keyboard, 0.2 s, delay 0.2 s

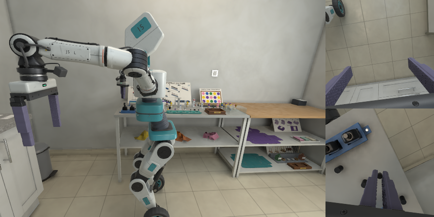R -399 340 1541, -1 100 1, -86 -1 50, 11. L -378 224 453, 0 100 0, 9 0 -100, 128. Base. Camera 469, 1 28 96, 100 -4 0

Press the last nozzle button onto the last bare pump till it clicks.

R> d6 r1 s35 x11
